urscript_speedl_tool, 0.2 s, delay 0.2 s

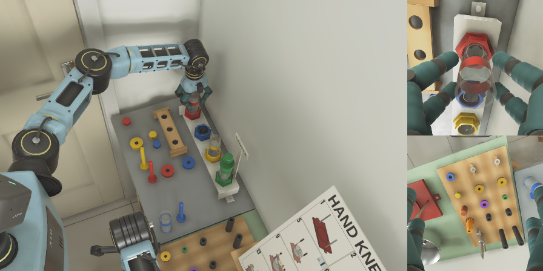R -98 1026 270, 0 100 0, -8 0 100, 112, tips 19 -66 131, 19 66 131, -19 66 131, -19 -66 131. L 26 1177 854, 1 100 0, 88 -1 47, 32, tips 19 24 131, 19 -24 131, -19 -24 131, -19 24 131. Base. Camera 1308, 4 85 52, 100 -5 0

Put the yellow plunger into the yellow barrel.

speedl(in_tool([0.000, 0.000, 0.000, 0.00, 0.00, 0.00]), a=5) # right
rq_move(0) # right
set_thumb([0.000, 0.000, 0.000]) # right
set_index([0.000, 0.000, 0.000]) # right
set_middle([0.000, 0.000, 0.000]) # right
set_ring([0.000, 0.000, 0.000]) # right
speedl(in_tool([-0.026, -0.052, -0.202, -0.01, 0.01, -0.19]), a=5) # left
rq_move(186) # left
set_thumb([0.000, 0.000, 0.000]) # left
set_index([0.000, 0.000, 0.000]) # left
set_middle([0.000, 0.000, 0.000]) # left
set_ring([0.000, 0.000, 0.000]) # left
set_base([0.000, 0.000, 0.00])
